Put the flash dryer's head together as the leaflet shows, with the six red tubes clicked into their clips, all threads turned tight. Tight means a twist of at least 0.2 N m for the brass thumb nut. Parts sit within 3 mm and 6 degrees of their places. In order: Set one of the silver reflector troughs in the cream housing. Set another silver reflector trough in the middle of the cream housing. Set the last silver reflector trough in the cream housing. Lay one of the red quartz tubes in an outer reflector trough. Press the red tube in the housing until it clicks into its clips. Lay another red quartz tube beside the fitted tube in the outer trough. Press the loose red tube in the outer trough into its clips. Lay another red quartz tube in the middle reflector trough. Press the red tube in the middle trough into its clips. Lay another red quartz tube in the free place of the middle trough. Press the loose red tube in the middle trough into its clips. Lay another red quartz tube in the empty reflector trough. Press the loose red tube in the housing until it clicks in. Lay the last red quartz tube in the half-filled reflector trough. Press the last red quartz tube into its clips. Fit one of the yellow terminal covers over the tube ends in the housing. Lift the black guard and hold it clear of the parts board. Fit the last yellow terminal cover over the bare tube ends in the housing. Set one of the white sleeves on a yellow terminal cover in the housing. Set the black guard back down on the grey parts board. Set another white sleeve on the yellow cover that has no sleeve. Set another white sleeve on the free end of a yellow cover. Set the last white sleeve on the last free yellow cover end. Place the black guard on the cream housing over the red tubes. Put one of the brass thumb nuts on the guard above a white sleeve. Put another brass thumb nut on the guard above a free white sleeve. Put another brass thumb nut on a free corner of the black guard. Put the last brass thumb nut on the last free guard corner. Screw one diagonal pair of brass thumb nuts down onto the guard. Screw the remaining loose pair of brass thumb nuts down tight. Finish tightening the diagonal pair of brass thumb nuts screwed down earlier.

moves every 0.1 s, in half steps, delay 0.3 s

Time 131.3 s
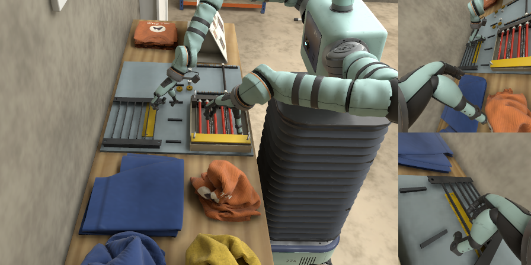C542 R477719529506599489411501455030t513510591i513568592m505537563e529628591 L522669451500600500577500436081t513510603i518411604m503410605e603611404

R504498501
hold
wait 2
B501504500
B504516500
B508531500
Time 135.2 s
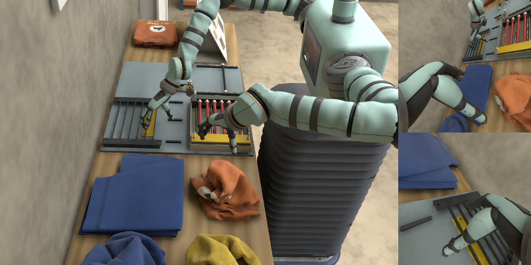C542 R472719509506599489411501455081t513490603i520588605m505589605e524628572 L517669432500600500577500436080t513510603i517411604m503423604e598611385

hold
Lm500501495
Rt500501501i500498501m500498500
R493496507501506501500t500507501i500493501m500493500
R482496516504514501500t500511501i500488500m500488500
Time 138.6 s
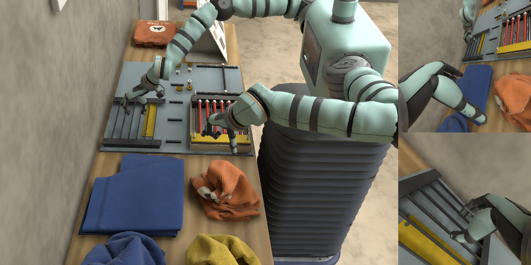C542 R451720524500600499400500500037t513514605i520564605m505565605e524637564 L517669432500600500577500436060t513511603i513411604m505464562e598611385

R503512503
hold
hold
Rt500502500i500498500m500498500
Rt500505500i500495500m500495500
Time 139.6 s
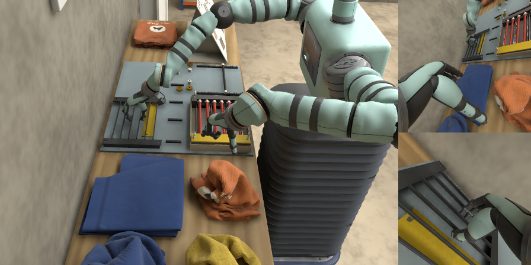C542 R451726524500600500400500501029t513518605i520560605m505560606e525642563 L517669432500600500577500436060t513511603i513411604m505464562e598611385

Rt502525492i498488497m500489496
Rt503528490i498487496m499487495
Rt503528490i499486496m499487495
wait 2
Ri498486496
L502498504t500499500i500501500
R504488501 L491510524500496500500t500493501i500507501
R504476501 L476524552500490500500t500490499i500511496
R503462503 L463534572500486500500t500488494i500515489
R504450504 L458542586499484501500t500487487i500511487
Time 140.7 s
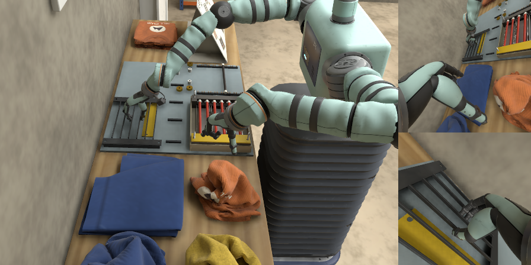C542 R451726524500600500400500501025t513521604i520558605m505558605e525642563 L517669432500600500577500436060t513510603i513412604m505464562e598612384

R508446521 L457544591499482501500t501488495i500504501
R510452542 L455544592500482503500t499501498i499499499
R512466572 L457544594500482503500t499500496i500501496
R512482599 L457544594500482503500t500497500i501505498
R511490611 L455544592500482503500t500502499i500499499
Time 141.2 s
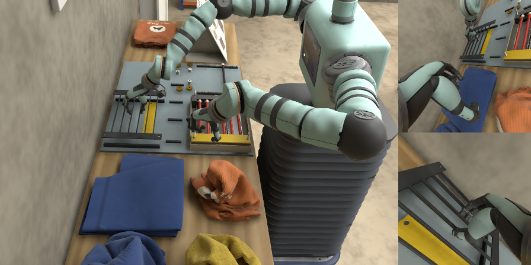C542 R452717525499600500400499501025t513521604i520558605m505558605e524633567 L506680450501600500584499446033t514492595i513429595m505464562e576621386

R510492613e513498592 L455544589499482501500t500499497i500500498e408548570
R511490611 L455546589499482501500t500493499i501507497m500500499e415544579
R511490611 L457546591500482503500t500501499i500499499m501500500
R511490611 L455544589500480503500t500501498i500498499
R512490610 L456546588500482500500m500500501
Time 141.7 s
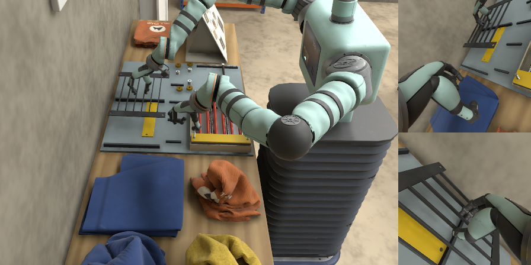C542 R453713550499600500400499501025t513521604i520558605m505558605e525626588 L493693475501600500592499461033t513492594i513430594m505464562e548635400

R511490609 L456546588500482500500i499499499
R511492609e529512560 L455546587500482503500
R510492592e524512547 L455546587500482503500
R508492568e515502525 L456546588500482503500
R507492537e506502511 L456546585500482503500
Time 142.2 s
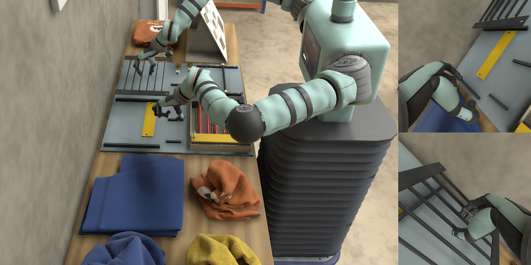C542 R455712584499600500400499501025t513521604i520558605m505558605e535625612 L479708502501600500598499479031t513491591i513430591m505464563e529649432

R505490510 L453544582500482503500
L463536569500486503500
L474526552500490503500
L487514529500494503500
R504494496 L496502507
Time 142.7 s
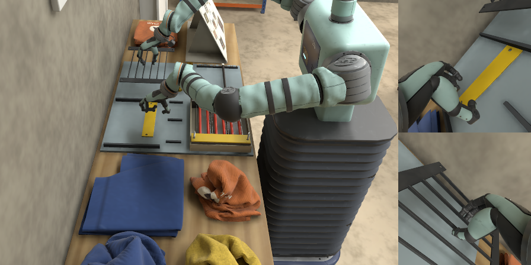C542 R456712597499600500400499501025t513521604i520558605m505558605e538625616 L467720524501600500600499494032t513491591i513430591m505464563e527657459

hold
hold
hold
L504496498
R506494497 L506496497
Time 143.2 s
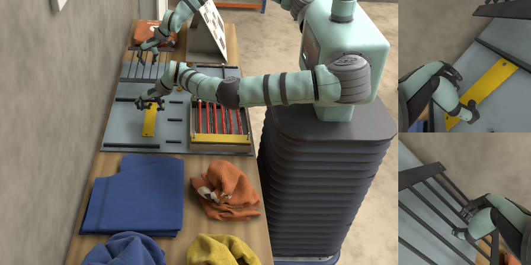C542 R456712597499600500400499501025t513521604i520558605m505558605e538625616 L463724532500600500600500499032t513491591i513430591m505464563e530660473

R505494494 L505496494
L504496493
hold
R504492496
hold
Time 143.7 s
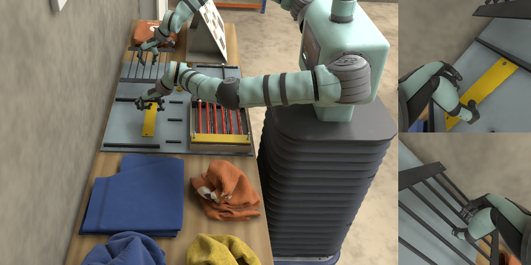C542 R456712597500600500400500501025t513521604i520558605m505558605e538625616 L463724531500600500600500499032t513491591i513430591m505464563e530660472

L504498498
L504516496500498500500
L504534493
L503534494
L503524497
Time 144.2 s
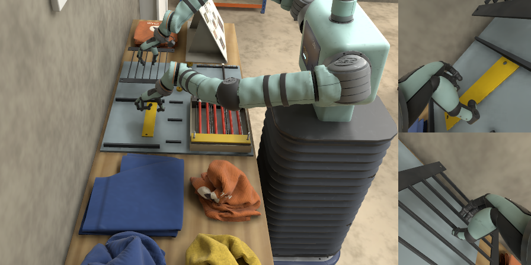C542 R456712596500600500400500501025t513521604i520558605m505558605e538625616 L463725531500600500600500499032t513491591i513430591m505464563e530660472

L503512497
hold
hold
hold
hold
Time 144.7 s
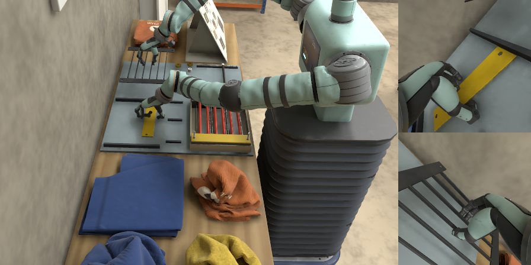C542 R456712596500600500400500501025t513521604i520558605m505558605e538625616 L463732531500600499600500500032t513491591i513430591m505464563e532664475

Rt502527490i498485495 L504496496
L504498496
L506500497
Lt500495499i501505500
hold
Lt500495500
Lt500496500i500505500
hold
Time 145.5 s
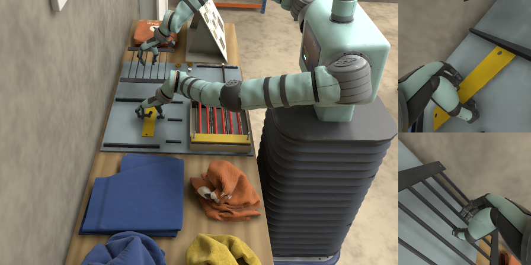C542 R456712596499600500400499501025t512520604i520558605m505558605e538625616 L463733530500600499600500500028t513489591i513432591m505464563e532664475

L506496497t501497500i501505501
L506496497501500499500t500501500i500500501
Lt500500499i500502500m500500499
Lt500499500i500503499m500500497
Lt500498500
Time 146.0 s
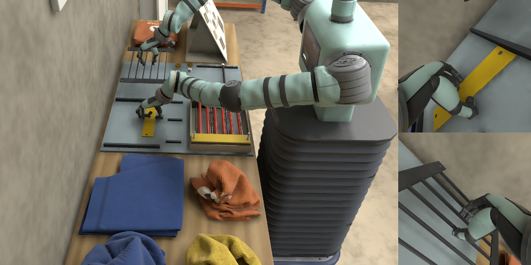C542 R456712596500600500400500501025t512520604i520558605m505558605e538625616 L463733530500600500600500500022t513485591i514436592m505464563e532664475

Lt500497500i500504499m500500497
Lm500500497
hold
Lm500500498
hold
L504492498
L504482498
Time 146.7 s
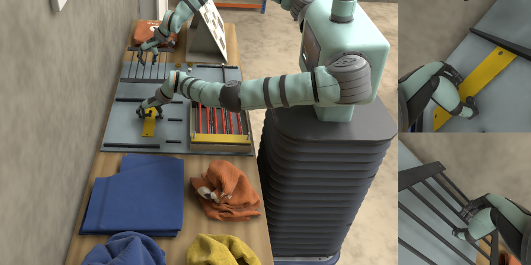C542 R456712596500600500400500501025t512520604i520558605m505558605e538625616 L463733530501600500600499500022t513485590i514437591m505464557e532664475

L503472497t501496499i501505499
L504466496
L506448497t501494499i501506499m500499498
L511422500
L520422502500506500500t500493498i501507498m500500498
L530446506500516500500m500500498
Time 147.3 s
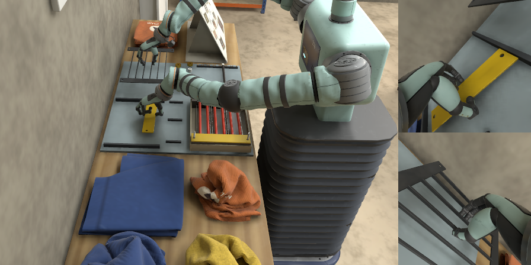C542 R456712596500600500400500501025t512520604i520558605m505558605e538625616 L463728530501600500600499500022t514485591i514437591m505464557e531662473

L537470510500526500500e492484471
L544484511500534500500
L549490512500536500500
L553492514501538499500
L556492516501538499500
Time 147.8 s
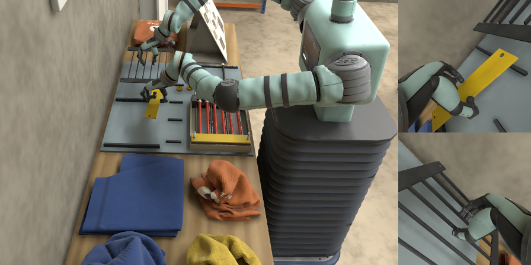C542 R456712596500600500400500501025t512520604i520558605m505558605e538625616 L469714532500600500599500489022t514485591i514437592m505463554e527656464

L557492518500538500500
L556492516500538500500
L556494516501538499500
L556494516501538499500
L556492516500538500500
